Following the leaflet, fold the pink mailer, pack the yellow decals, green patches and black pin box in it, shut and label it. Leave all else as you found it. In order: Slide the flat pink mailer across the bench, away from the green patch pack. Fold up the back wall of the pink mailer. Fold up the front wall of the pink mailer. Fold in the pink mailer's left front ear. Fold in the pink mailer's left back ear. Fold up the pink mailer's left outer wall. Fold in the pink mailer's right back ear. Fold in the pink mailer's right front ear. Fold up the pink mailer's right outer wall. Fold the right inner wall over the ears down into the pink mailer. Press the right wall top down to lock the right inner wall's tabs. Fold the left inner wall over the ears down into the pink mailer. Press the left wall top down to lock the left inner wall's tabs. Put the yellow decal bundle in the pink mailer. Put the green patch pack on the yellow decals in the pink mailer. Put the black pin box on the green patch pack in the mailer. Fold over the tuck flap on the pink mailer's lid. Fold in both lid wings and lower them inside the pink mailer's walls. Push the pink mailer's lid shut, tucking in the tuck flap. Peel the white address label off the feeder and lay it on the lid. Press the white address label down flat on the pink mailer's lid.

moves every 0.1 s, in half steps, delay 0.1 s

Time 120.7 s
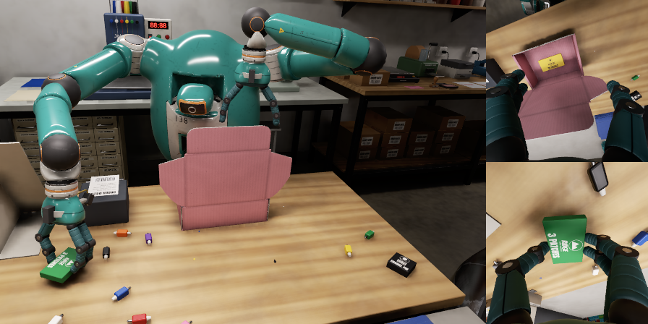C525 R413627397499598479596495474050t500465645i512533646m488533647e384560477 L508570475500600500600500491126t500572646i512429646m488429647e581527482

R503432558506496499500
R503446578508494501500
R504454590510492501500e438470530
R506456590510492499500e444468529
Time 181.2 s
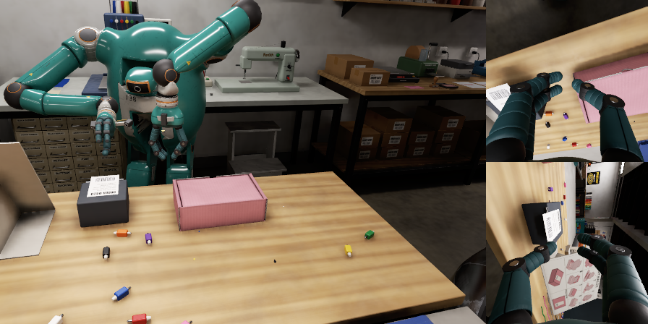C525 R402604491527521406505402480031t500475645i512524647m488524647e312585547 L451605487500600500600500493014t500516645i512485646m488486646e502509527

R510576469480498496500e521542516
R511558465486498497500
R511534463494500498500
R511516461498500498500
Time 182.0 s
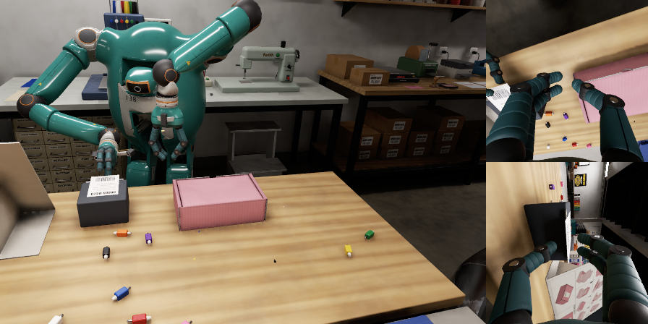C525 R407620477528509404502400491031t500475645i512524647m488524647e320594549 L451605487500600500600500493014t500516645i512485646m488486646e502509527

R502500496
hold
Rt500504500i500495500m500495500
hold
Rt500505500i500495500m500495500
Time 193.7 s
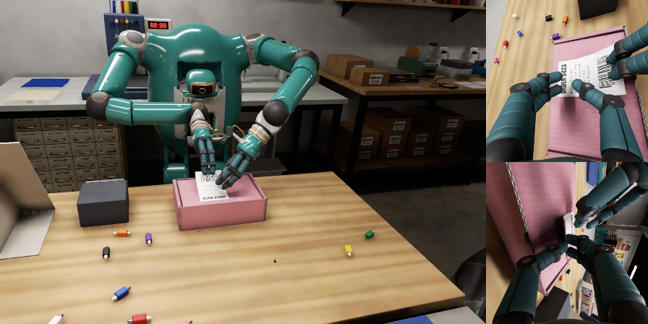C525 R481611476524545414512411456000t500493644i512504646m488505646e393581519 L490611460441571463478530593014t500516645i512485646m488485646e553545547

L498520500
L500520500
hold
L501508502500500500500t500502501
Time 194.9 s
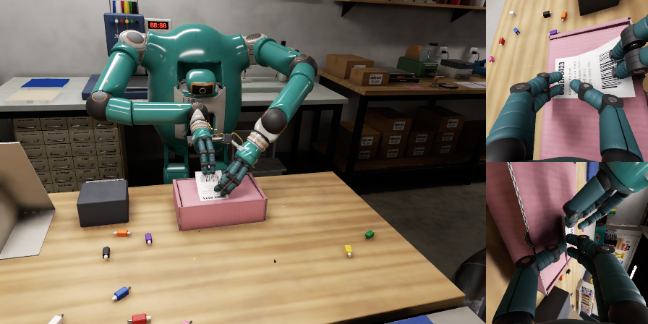C525 R481611476524545414512411456000t500491645i512506647m488506647e392581519 L490616460440571462477530593011t500514644i512485646m488485646e552549547

Rt500492500i500508500m500508500 Lt500508503
Rt500491500
Rt500492500i500506500 L500508502t500508503
Rt500494500
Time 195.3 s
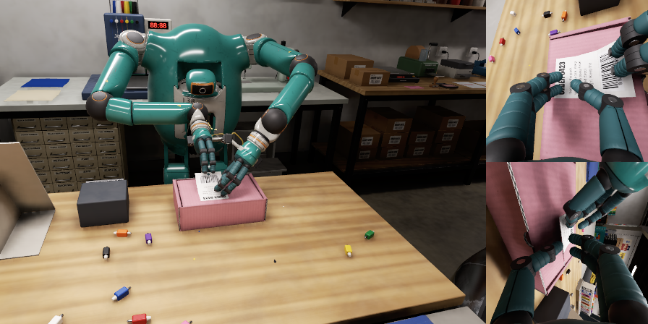C525 R481611476524545414512411456011t500484645i512512646m488512647e392581519 L490615460440571462477530592012t500514645i512485646m488485646e552549547

Lt500509503
Rt500498501m500501500
Rt500500501
Rt500501501
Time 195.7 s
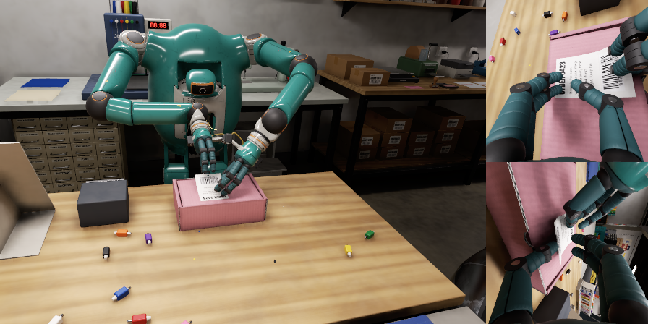C525 R481611476524545414512411457019t500478645i512515647m488515647e392581519 L490615460440571462477530592012t500515645i512485646m488485646e552549547

Rt500503500 Lt500509502
R500498502t500503500 Lt500510502
R499498504t500503500
R499498506 Lt500510503
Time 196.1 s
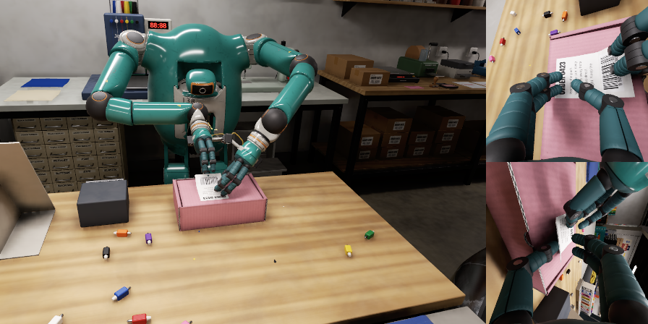C525 R481611476524545414512411456018t500480646i512515647m488515647e392581519 L490615460440571462477530592012t500515645i512485646m488485646e552549547

R499498506t500502500
Rt500502499
hold
R500498502t500502499
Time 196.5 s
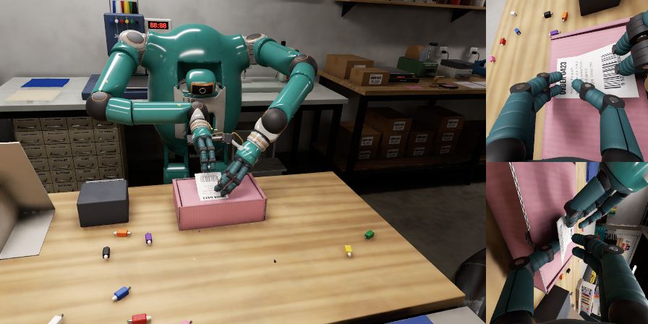C525 R481611477524545414512411457016t500482646i512515647m488515647e392582519 L490615460440570462477530592014t500516645i512485646m488485646e552549547

hold
hold
R499500504
Rt500501499
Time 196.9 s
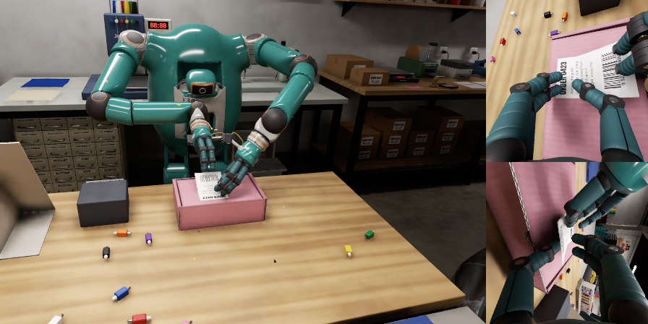C525 R481611477524545414512411457016t500482646i512515647m488515647e392582519 L490615460440570462477530592014t500517645i512485646m488485646e552549547

hold
R500498502
Lt500508503
hold
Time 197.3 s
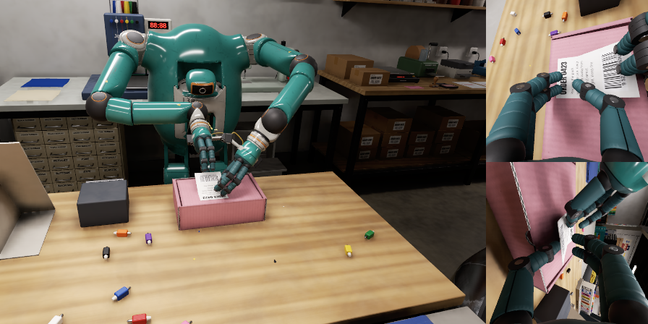C525 R481611477524545414512411457016t500482646i512515647m488515647e392582519 L490615460440570462477530592014t500517646i512485646m488485646e552549547

R500498502
Lt500507502
hold
R500500502
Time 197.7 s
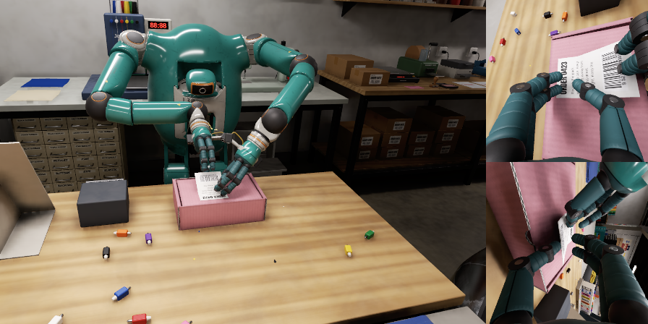C525 R481611478524545414512411457015t500483645i512515647m488515647e392582519 L490615460440570462477530592014t500517646i512485646m488485646e552549547

R498500501t500501500 Lt500506502
hold
hold
hold
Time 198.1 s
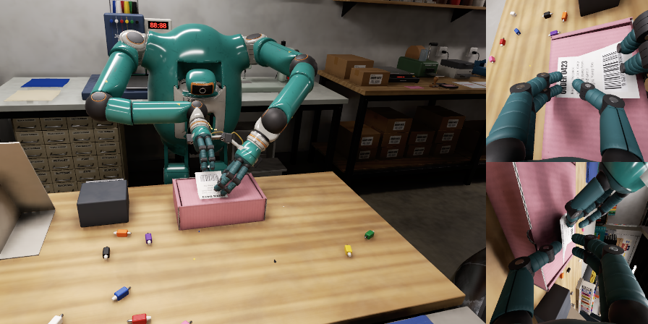C525 R480611478524545414512411457014t500484645i512515647m488515647e392582519 L490615460440570462477530592014t500517646i512485646m488485646e552549547

R497496514 Lt500505501
R489490528t500496501i500504500m500504500
R471488526e473492500
R450486513t500497500 Lt500505502
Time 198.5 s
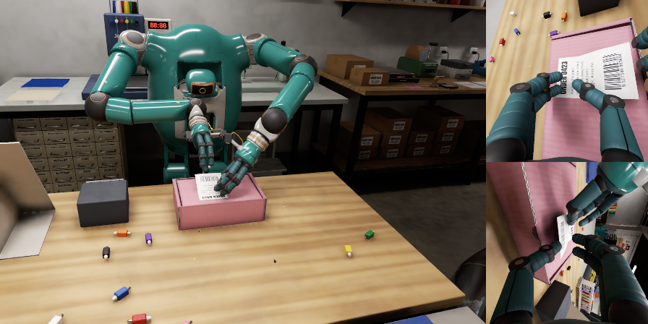C525 R479610481524545414512411457015t500483645i512516647m488516647e391582519 L490615460440570462477530593014t500517645i512485646m488485646e552549547

R426484493 Lt500505502
R407486474t500497500i500503500m500503500e403470510 Lt500504502
R405488457e398458515
R410490446t500496500i500504500m500504500e407456521 L502506500
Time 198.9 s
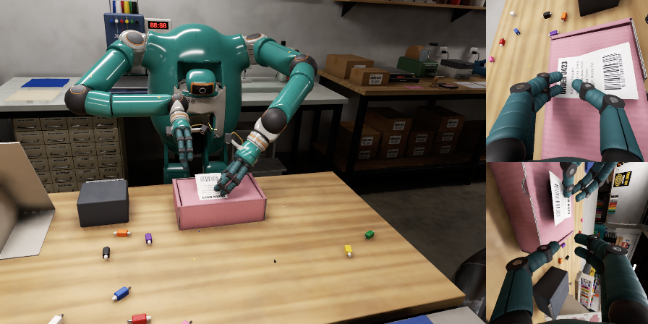C525 R462606479524545414512411457023t500479645i512520647m488520647e376578520 L490615460440570462477530593014t500516645i512485646m488485646e552549547

R414492439t500497500e416456525 L500490502e500482500
R422492440t500496500i500504500m500504500e427458524 L496472507e506466501
R439492455t500496500i500504500m500504500 L478458522t500502500e511452505
R458496470i500503500 L464462541t500497499e512446509
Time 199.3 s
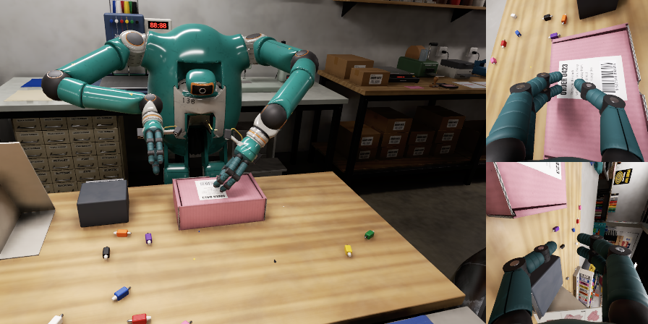C525 R444604467524545414512411457032t500475646i512524647m488524647e358568525 L489611461441571462477530593017t500520647i512485646m488485646e553545547

R477500484 L464482555e514450511
L475502556t500497499e514464511
L487520536e509488506
L497524514e502508500
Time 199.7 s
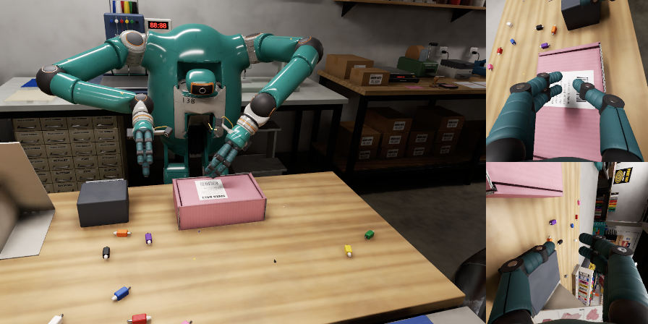C525 R440604464524545414512411457036t500473646i512526647m488526647e353565527 L482609472441571462477530593014t500517646i512485646m488485646e556535549

L500526502e499518498
L500526500e499518498
R500502500 L500526500e499520498
L500524500e499518498
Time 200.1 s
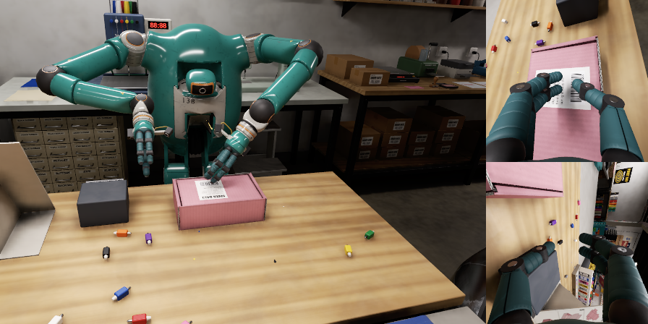C525 R440604464524545414512411457036t500473646i512526647m488526647e353565527 L482614473441571462477530593014t500517646i512485646m488485646e556537549

L500514500e498510500
Le500504500
L500506500500500500500
hold
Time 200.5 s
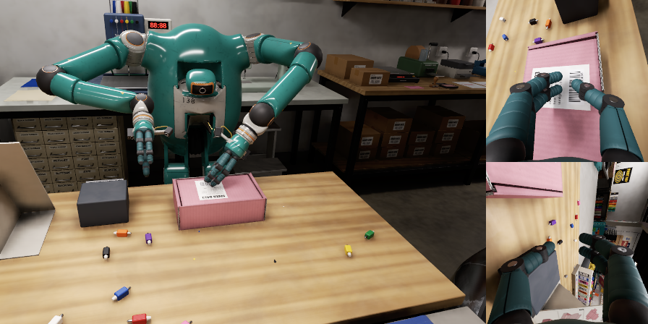C525 R440604464524545414512411457036t500473646i512526647m488526647e353565527 L482616473441571462477530593013t500515645i512485646m488485646e555539549

hold
hold
Lt500502501
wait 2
L500478498t500505501i500498500m500498500
L506450501t500507501i500496500m500496500
L527434508t500504500
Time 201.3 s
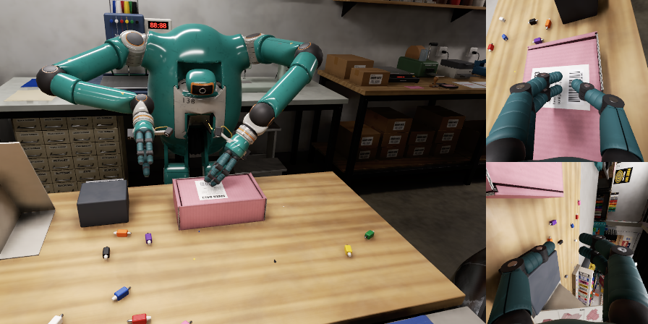C525 R440604464524545414512411456036t500473646i512526647m488526647e353565527 L482615473440571463477530593014t500517646i512485646m488485646e556539549

L555442519t500503500i500496500m500496500e545460537
L582456527m500497500e560474549
L597466533t500503500i500496500m500496500e570488560
L602474536t500502500e569496565
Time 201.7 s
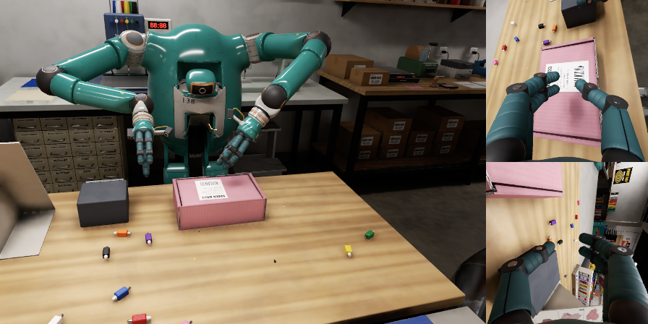C525 R440603464524545414512411457036t500473646i512526647m488526647e353565527 L490603476441571462477530593023t500521646i512481646m488481646e565530556

L602474536t500503500i500496500m500496500e562498568
L601472534e554498566
L597476533t500504500i500496500m500496500e547500562
L576482526t500503500e534500549
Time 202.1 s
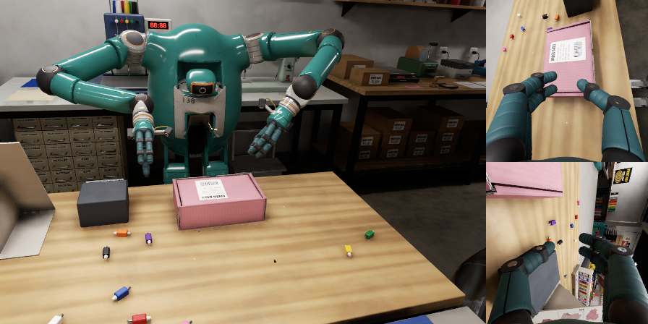C525 R440603464524545414512411457036t500473646i512526647m488526647e353565527 L515596484441571462477531592031t500524646i512477647m488477646e578529571

L551486518i500498500
L525492508
hold
hold
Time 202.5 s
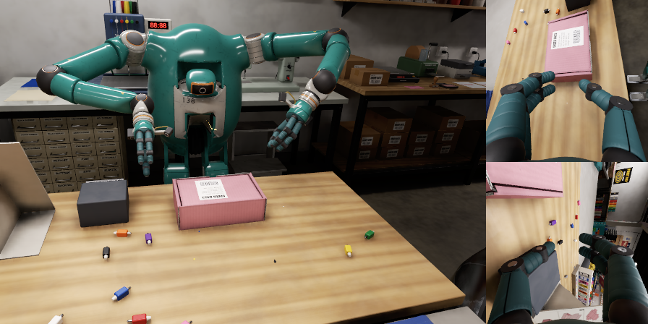C525 R440604464524545414512411457036t500473646i512526647m488526647e353565527 L527593488440571462477531592036t500527646i512474647m488474646e584529578

L500502500
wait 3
L502502500
hold
hold
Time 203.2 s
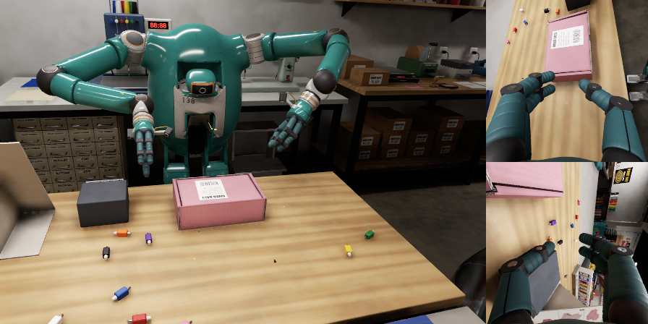C525 R440604464524545414512411457036t500473646i512526647m488526647e353565527 L527593488440571462477530593036t500527646i512474647m488474646e584529579

hold
hold
hold
hold
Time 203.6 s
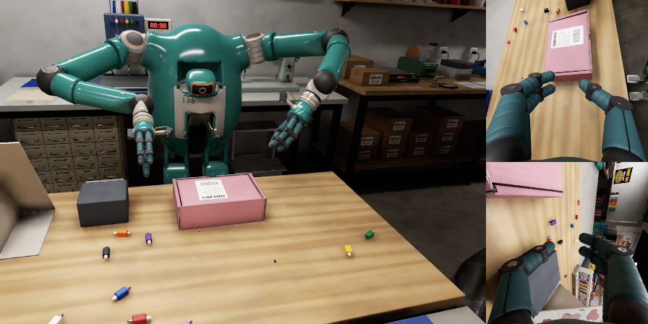C525 R440604464524545414512411457036t500473646i512526647m488526647e353565527 L527593488440571462477530593036t500527646i512474647m488474646e584529579

hold
hold
hold
hold
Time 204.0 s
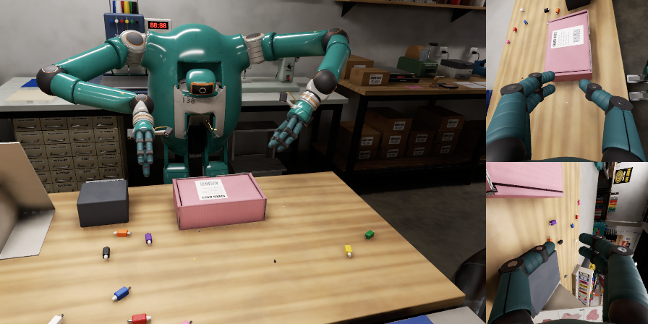C525 R440604464524545414512411457036t500473646i512526647m488526647e353565527 L527593488440571462477530593036t500527646i512474647m488474646e584529579

done
